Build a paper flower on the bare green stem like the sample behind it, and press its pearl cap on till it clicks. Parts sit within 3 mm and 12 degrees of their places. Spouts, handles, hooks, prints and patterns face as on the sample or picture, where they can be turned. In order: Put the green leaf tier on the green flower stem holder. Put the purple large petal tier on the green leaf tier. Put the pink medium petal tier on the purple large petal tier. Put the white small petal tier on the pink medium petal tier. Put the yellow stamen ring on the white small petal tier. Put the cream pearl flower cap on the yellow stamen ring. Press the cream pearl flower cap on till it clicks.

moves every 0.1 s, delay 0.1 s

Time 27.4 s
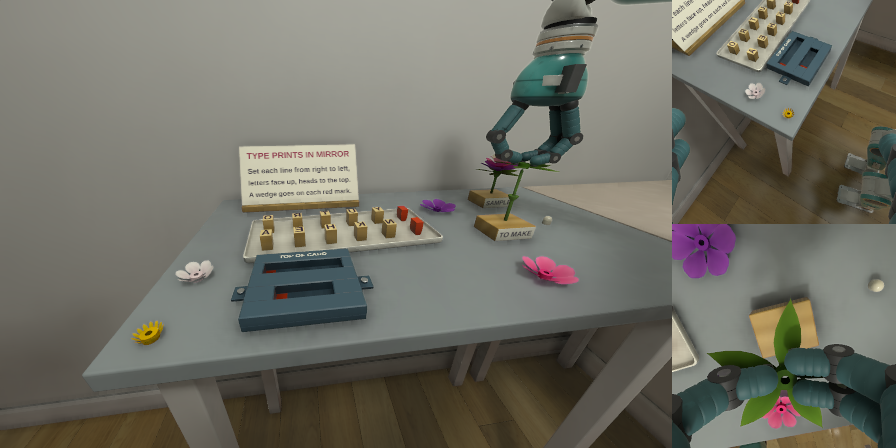C526 R579523344500600500600500493006t500488630i512509629m488513631e621475282 L429494266558567546557507418126t500575645i512426647m488426647e373498182 E483526

R500507500
R500510500
R500515500
R500520500
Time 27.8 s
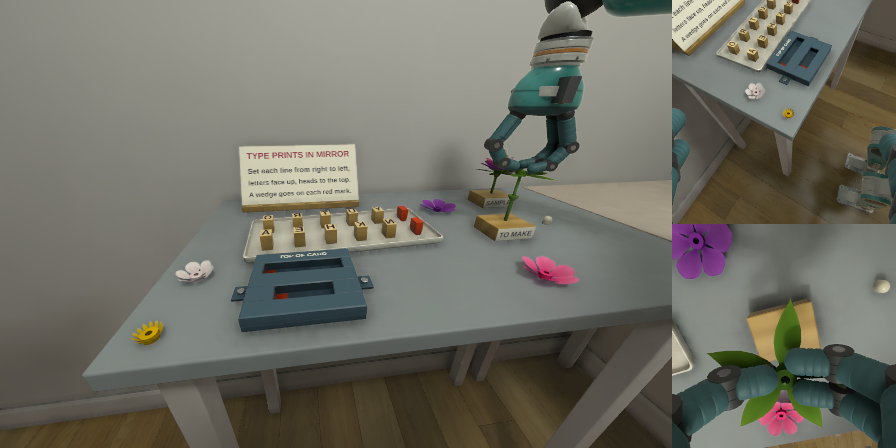C526 R579528344500600500600500493006t500487630i512509629m488513631e621477282 L429494266558567546557507418126t500575645i512426647m488426647e373498182 E483526

R500520500
R500514500
R500507500
hold
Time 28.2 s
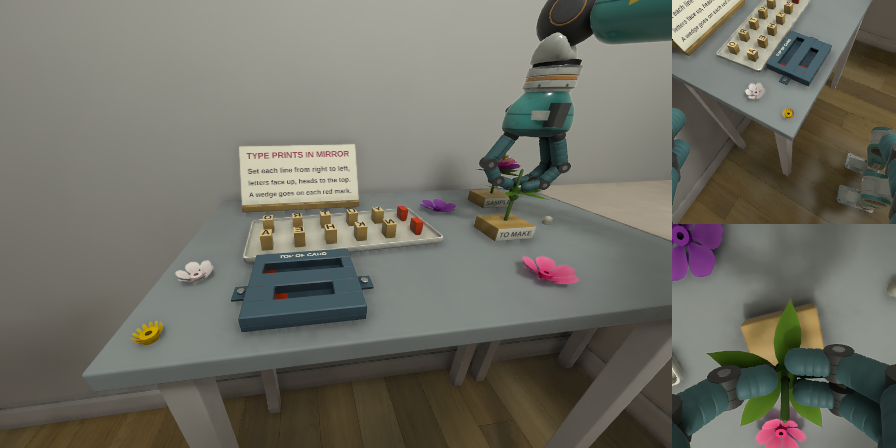C526 R579534344500600500600500493006t500487630i512509629m488513631e621479282 L429494266558567546557507418126t500575645i512426647m488426647e373498182 E483526

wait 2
Rt500501499m500497498
Rt500501500m500499500
Rt500498500i500502500m500502500
Rt500497500i500503500m500503500
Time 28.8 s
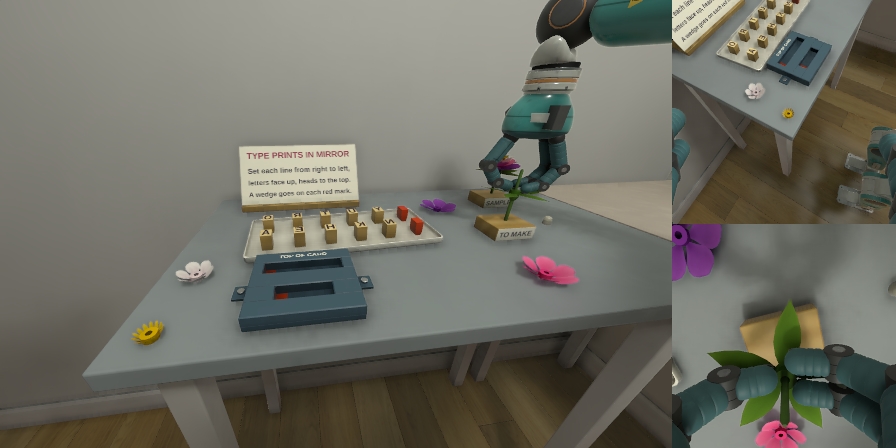C526 R579534344500600500600500493006t500487630i512509629m488513631e621479282 L429494266558567546557507418126t500575645i512426647m488426647e373498182 E483526

Rt500495500i500505500m500505500
Rt500495500i500507501
Ri500506501
hold
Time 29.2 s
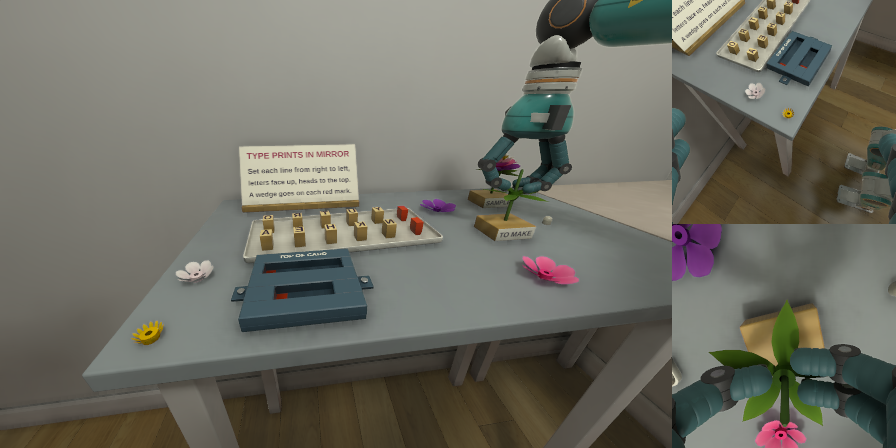C526 R579534344500600500600500493016t500482630i512514630m488517631e621479282 L429494266558567546557507418126t500575645i512426647m488426647e373498182 E483526

Rm500501499
hold
R500499500i500501500
R500497500
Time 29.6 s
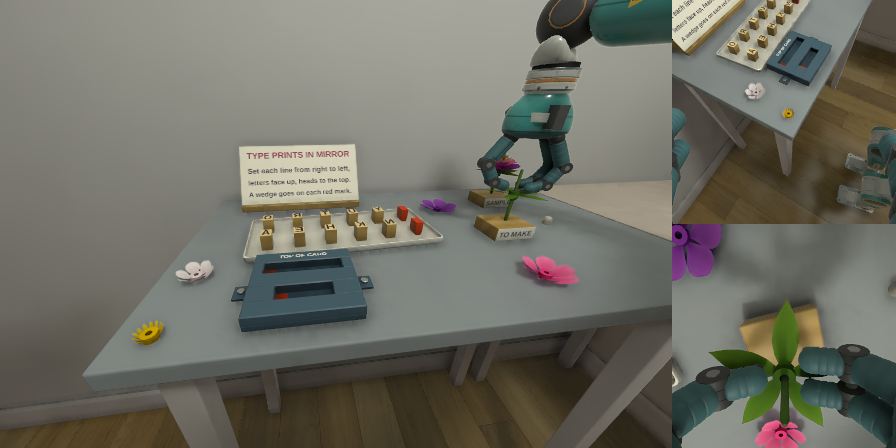C526 R579534344500600500600500493019t500481630i512517630m488518631e621479282 L429494266558567546557507418126t500575645i512426647m488426647e373498182 E483526

R500495500
R500495500
R500493500
R500490500
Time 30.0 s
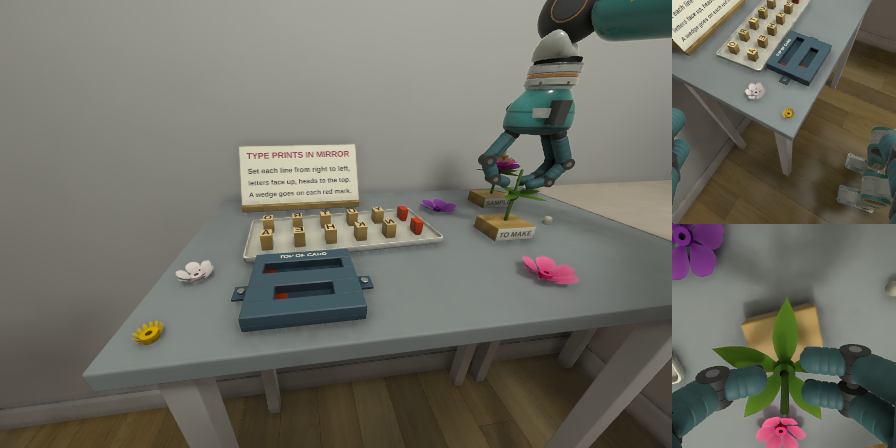C526 R579532344500600500600500493020t500481630i512518630m488518630e621478282 L429494266558567546557507418126t500575645i512426647m488426647e373498182 E483526

R500484500
R500477500
R495474506499497500500t500502500i500499500m500499500
R487477516499493500500t500504498i500498499m500498499
